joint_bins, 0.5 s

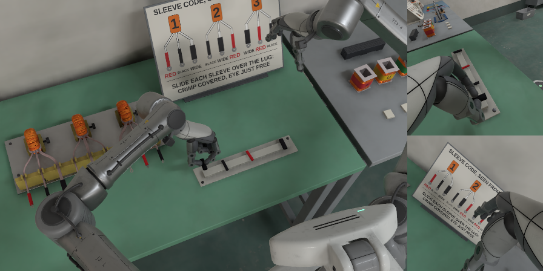R joints 67 76 -29 102 -104 93 -143, 599 -314 306, 0 0 -100, 100 0 0, 104, tips 9 -10 133, 25 112 135, 7 113 135, -11 113 131. L joints 70 33 -60 98 111 -73 -20, 519 -44 60, -37 8 -93, 16 99 1, 0, tips 18 -40 122, 19 -61 123, 7 -48 68, -11 -46 60. Torso joints 640. Base. Camera 8 316 1211, 44 -30 -85, -49 -87 6

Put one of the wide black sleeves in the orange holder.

128 128 128 128 128 128 128 255 128 128 128 128 128 128 128 128 128 128 128 128 119 158 139 115 160 87 89 1 128 127 128 128 128 128 128 128 128 128 128 128 128 128 128 128
